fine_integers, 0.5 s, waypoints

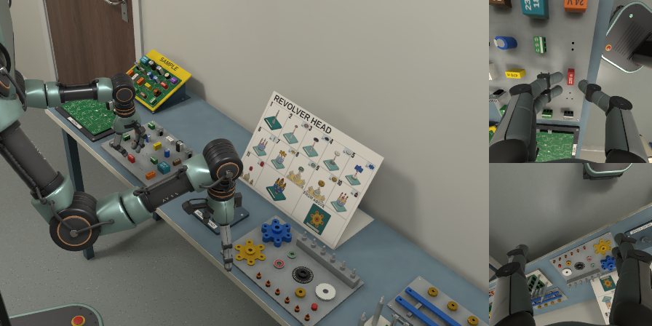R 509 -358 243, 0 0 -100, 0 100 0, 126, tips 0 -75 146, 12 74 147, -12 74 147. L 396 260 48, 3 2 -100, -90 -43 -4, 23, tips 0 21 145, 12 -19 147, -12 -20 146. Base. Camera 229 -1244 1245, 27 72 -64, 95 -30 6
50906,-35836,24318,3,-31394,-17,12610,0,-7489,14558,1151,7363,14674,-1152,7363,14674,39629,26007,4783,-26316,16570,-329,2309,0,2062,14536,1151,-1946,14691,-1151,-1967,14648,0,0,0

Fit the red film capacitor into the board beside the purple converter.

50916,-35837,24313,3,-31405,-13,12610,0,-7487,14560,1151,7360,14675,-1152,7360,14675,39608,26041,3134,-26188,16648,-399,2293,0,2057,14542,1151,-1935,14696,-1152,-1996,14641,-9,-14,-5
